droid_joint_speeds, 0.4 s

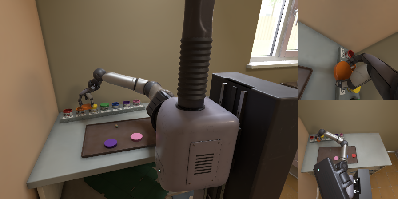R joints 123 101 71 84 -102 -68 7, 411 -574 103, -1 1 -100, 92 -40 -1, 52, tips 13 7 104, 20 72 105, 5 71 105, -9 35 47. Torso joints 726. Base. Camera 210 344 461, -16 -92 -35, -99 17 0

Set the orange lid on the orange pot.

[-0.29, -0.79, -0.25, -1.33, 0.67, 0.36, -0.37, 0.54, 0.000, 0.000, 0.000, 0.000, 0.000, 0.000, 0.000, 0.000, 0.000, 0.000, 0.000, 0.000, 0.000, 0.000, 0.000, 0.000]
